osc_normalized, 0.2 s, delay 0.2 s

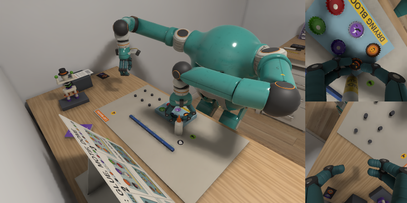R 425 -321 119, -1 0 -100, 78 63 -1, 48, tips 0 -33 129, 12 32 130, -12 32 130. L 431 66 29, -1 0 -100, -72 70 0, 17, tips 0 17 129, 12 -17 130, -12 -17 130. Base. Camera 880 442 557, -51 -63 -59, -75 66 -5

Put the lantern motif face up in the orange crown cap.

[0.000, 0.000, 0.000, 0.000, 0.000, 0.000, 0.24, 0.000, 0.000, 0.000, 0.000, 0.000, 0.000, 0.000, 0.000, 0.000, 0.000, 0.000, 0.000, 0.000, 0.000, 0.000, 0.65, 0.000, 0.000, 0.000, 0.000, 0.000, 0.000, 0.000, 0.000, 0.000, 0.000, 0.000, 0.000]
